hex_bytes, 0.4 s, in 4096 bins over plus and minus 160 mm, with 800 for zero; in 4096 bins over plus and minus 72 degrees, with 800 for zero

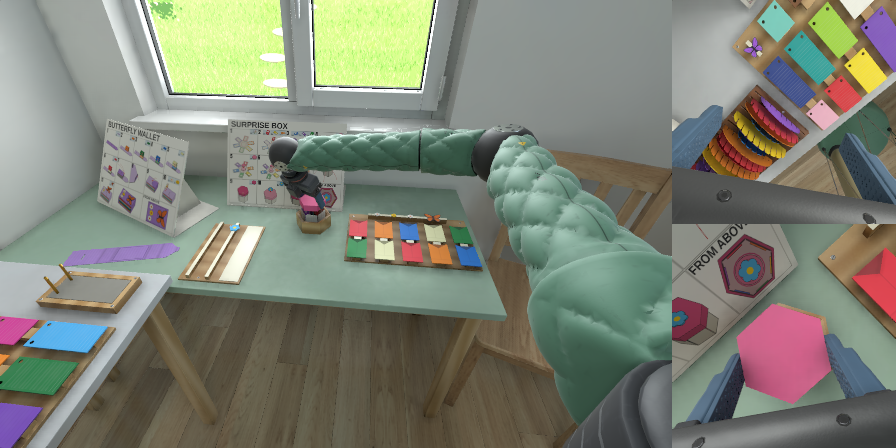R -75 524 816, 26 90 35, 81 0 -58, 72. L -711 246 -8, 0 100 0, 90 0 43, 110. Head -25 37. Camera 624, 0 60 80, 100 -1 0

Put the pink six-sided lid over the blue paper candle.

7F580B8157F08267F8621805805800800800801000800800
